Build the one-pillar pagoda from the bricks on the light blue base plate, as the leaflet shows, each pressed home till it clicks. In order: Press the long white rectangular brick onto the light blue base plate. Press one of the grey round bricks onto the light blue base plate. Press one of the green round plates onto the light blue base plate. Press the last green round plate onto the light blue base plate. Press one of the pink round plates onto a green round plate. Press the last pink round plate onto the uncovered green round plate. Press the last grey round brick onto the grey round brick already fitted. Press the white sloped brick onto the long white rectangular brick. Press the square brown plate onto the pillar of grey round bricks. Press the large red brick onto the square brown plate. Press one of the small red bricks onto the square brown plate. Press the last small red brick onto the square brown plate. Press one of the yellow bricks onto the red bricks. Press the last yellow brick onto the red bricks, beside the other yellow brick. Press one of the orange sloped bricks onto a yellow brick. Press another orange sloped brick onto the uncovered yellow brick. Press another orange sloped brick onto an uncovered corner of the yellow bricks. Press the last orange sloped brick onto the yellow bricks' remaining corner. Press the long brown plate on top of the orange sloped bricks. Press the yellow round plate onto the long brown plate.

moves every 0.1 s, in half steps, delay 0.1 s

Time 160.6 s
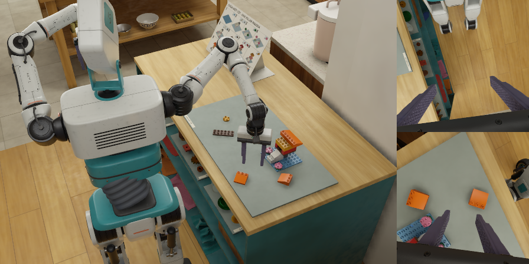C542 R540826561500600500403500523061e516732627 L385753638500600500405500468128e335698583

R458524476500520500500
R470518484498514500500
R479512490498510500500
R489506494
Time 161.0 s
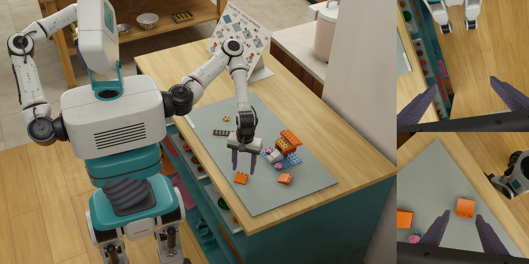C542 R532831556500600500407500536061e521732624 L385753638500600500405500468128e335698583

hold
hold
hold
R502512500
R502526500
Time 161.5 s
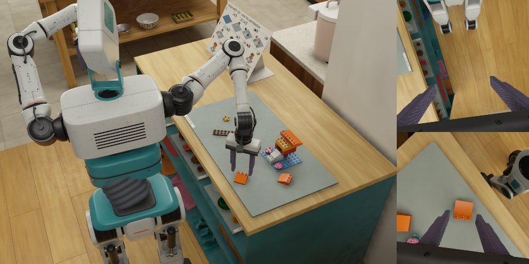C542 R531832556500600500407500537061e522733623 L385753638500600500405500468128e335698583

R500532500
R500528500
R500522500
R500516502
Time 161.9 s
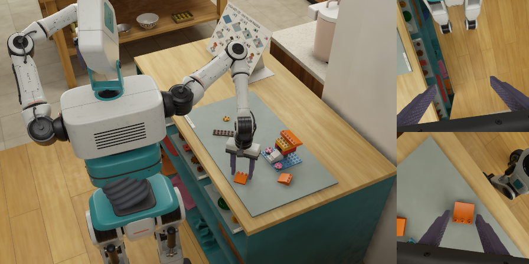C542 R531838556500600500407500537061e525734621 L385753638500600500405500468128e335698583

hold
R500502500
R500500500500500500460
R500500500500500500460
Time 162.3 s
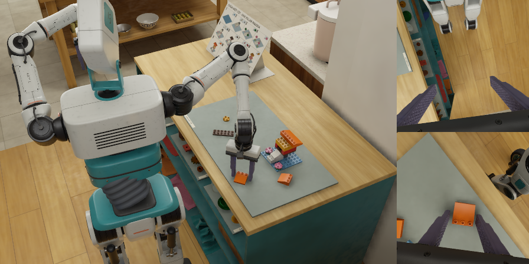C542 R531840556500600500407500537061e525734621 L385753638500600500405500468128e335698583

R500500500500500500460
R498500500500500500460
R498500500500500500490
R500500500500500500490
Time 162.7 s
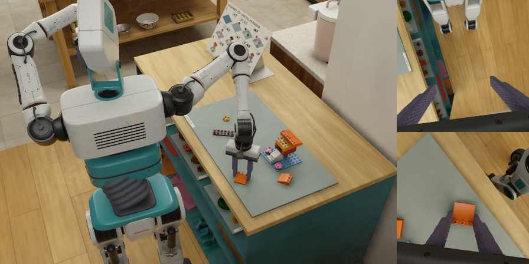C542 R531840556500600500407500537046e525734621 L385753638500600500405500468128e335698583

R502496502500500500490
R509484506500504500500
R517470515500510500500
R535458529502518500500
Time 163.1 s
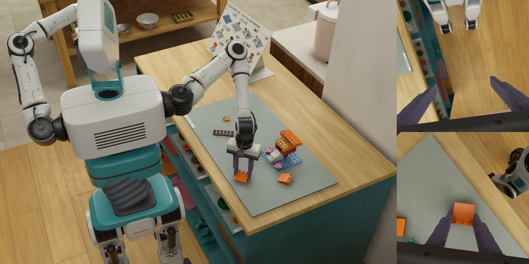C542 R532837557500600500408500540046e524733622 L385753638500600500405500468128e335698583

R552452542502526500500
R562450550500532502500
R566448553500534502500e460490525
R569448555500534500500
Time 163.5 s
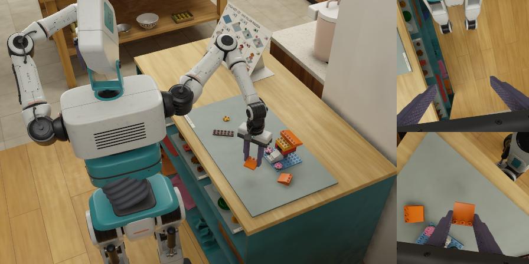C542 R546825568499600500420500560046e513729629 L385753638500600500405500468128e335698583

R567448555500534498500
R567448555502534498500
R567448555502534500500
R566454553500534500500
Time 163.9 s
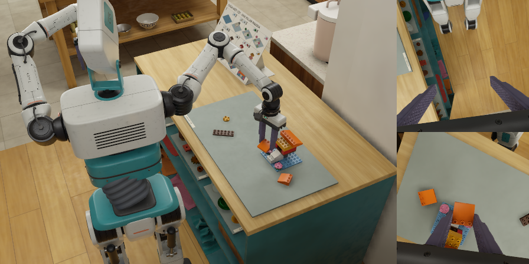C542 R561813581500600500439500579046e508727631 L385753638500600500405500468128e335698583

R562464550500532500500
R545496538502524500500
R527528523502514500500
R514536509502506498500
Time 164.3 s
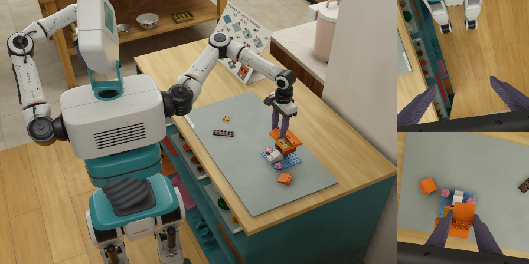C542 R571810589499600499453500588046e510728631 L385753638500600500405500468128e335698583

R503528503
R498514500
hold
hold
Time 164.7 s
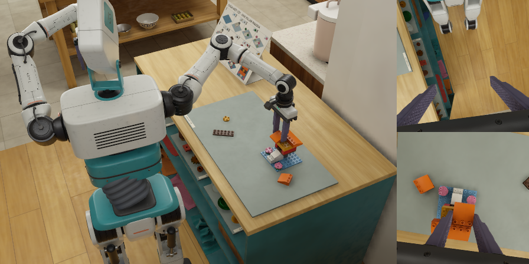C542 R572815589500600500454500589046e511730631 L385753638500600500405500468128e335698583

R504502501
R509504504
R507506505500502500500
R502508502
R500508500
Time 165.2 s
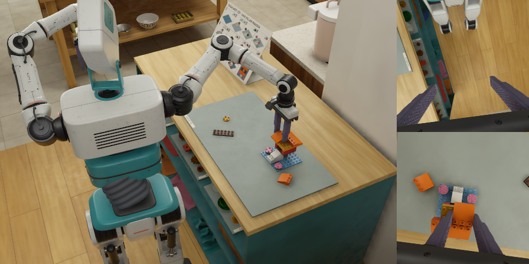C542 R573816590500600500455500589046e512731630 L385753638500600500405500468128e335698583

R500510500
R500514500500500502500
R500516500
hold
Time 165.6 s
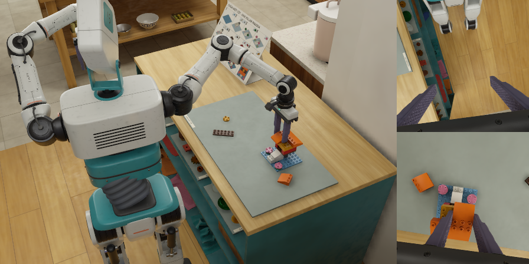C542 R573817590500600500455500589046e512731630 L385753638500600500405500468128e335698583

R500512500
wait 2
R500506500
R500502500500500500511
R500500500
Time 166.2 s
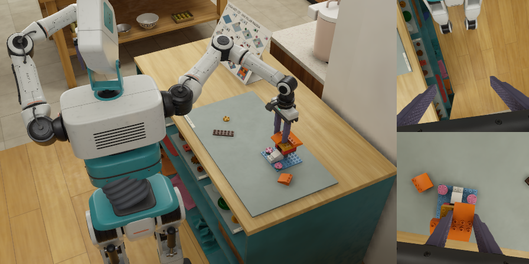C542 R573817590500600500455500589046e512731630 L385753638500600500405500468128e335698583

hold
hold
hold
hold
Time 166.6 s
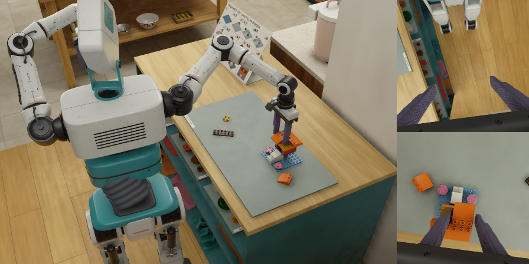C542 R573817590500600500455500589057e512731630 L385753638500600500405500468128e335698583

R500496500
R500478498
R501458494500504500500
R502452479500514500500
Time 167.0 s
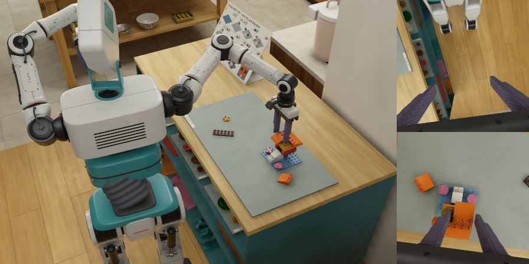C542 R573812589500600500456500590057e512730630 L385753638500600500405500468128e335698583

R504458462500526500500
R506480452500534500500
R507498445500536500500
R509506445500538500500
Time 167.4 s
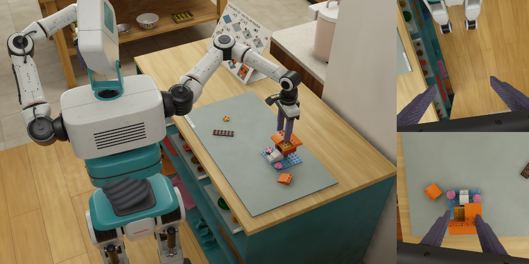C542 R574807579500600500479500598057e517730627 L385753638500600500405500468128e335698583

R507506445500538500500
R507506445500536500500
R507506445500538500500
R507506445500538500500
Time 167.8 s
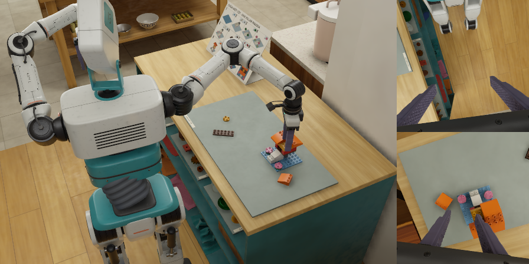C542 R576808569500600500504500600057e523731623 L385753638500600500405500468128e335698583

R507508445500536500500
R507510445500536500500
R507518447500536500500
R507546456500530498500
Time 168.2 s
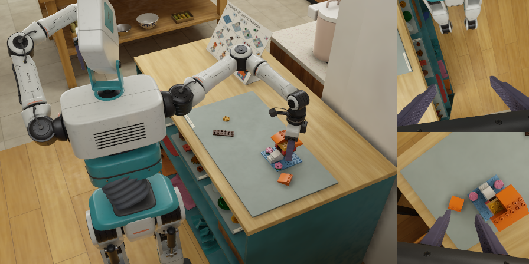C542 R577810556500600501533500594057e530734615 L385753638500600500405500468128e335698583

R506572468498522498500
R501576485
R499568496500502500500
R500550500
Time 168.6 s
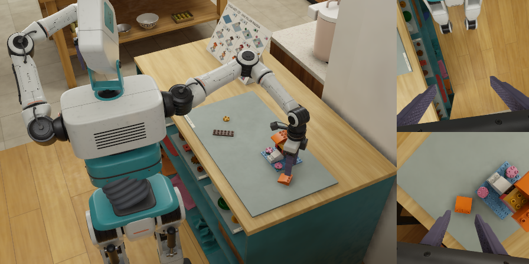C542 R578825551500600500545500589057e535736609 L385753638500600500405500468128e335698583

R500532500
R500516502
hold
hold
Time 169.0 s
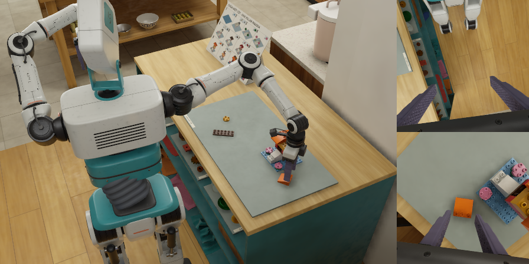C542 R578831551500600500545500589057e537737607 L385753638500600500405500468128e335698583

hold
R500512498
R500522498
R498522500
R498516500
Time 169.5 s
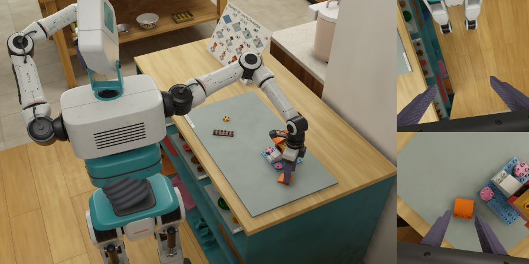C542 R578834551500600500545500589057e537737607 L385753638500600500405500468128e335698583

R500510500
hold
hold
R500498500500500500460
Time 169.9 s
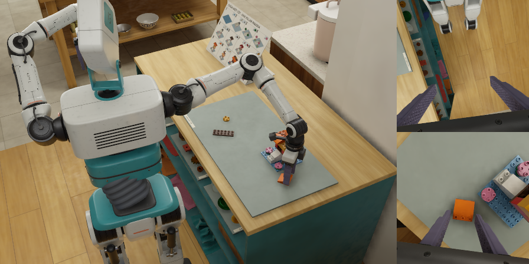C542 R578836550500600500545500589057e538738606 L385753638500600500405500468128e335698583

R500498500500500500460
R500500500500500500460
hold
R500500500500500500460
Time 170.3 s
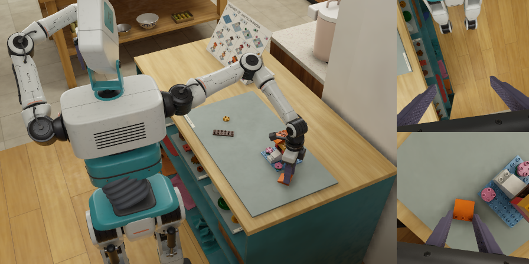C542 R578836551500600500545500589040e538738606 L385753638500600500405500468128e335698583

R500500500500500500490
R500498500500500500490
R499480504500496500490
R501460512500490500500
R501444522500480500500
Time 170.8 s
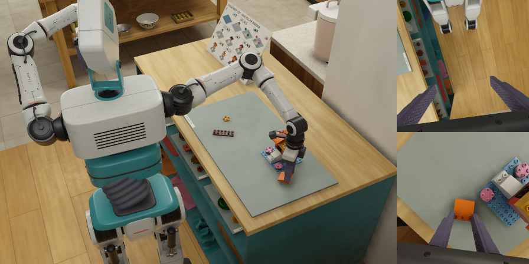C542 R578831552500600500542500591040e536737608 L385753638500600500405500468128e335698583

R500434531500470500500
R501428535500466500500
R502426536500464500500
R502424538500464502500
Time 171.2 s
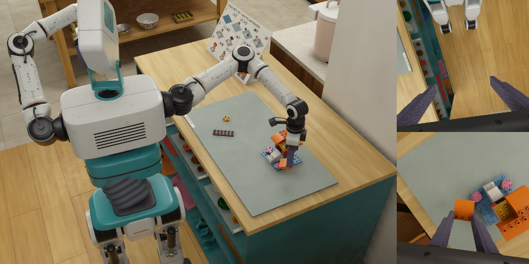C542 R578818558501600500521500598040e532734614 L385753638500600500405500468128e335698583

R500424539500464502500
R502426538500464500500
R502426538500464500500e481492516
R500426539500464502500
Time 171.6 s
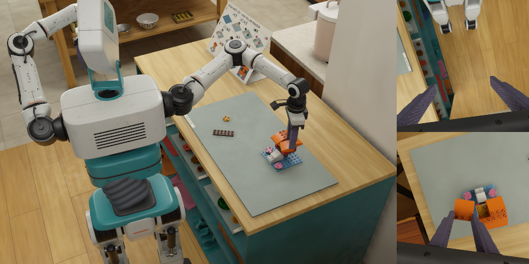C542 R578798568500600500490500599040e524730621 L385753638500600500405500468128e335698583

R502426536500464502500
R502430536502464500500
R502444536502466500500
R500498529500474500500
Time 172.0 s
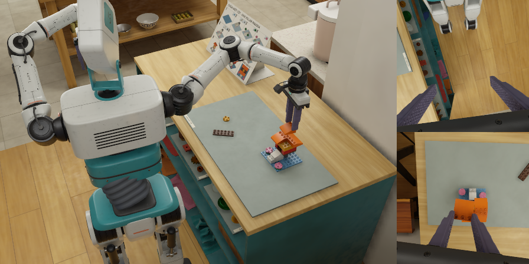C542 R579783576500600500463500593040e521727623 L385753638500600500405500468128e335698583

R500558518500484500500
R502588508500492500500
R502594502
R500582500
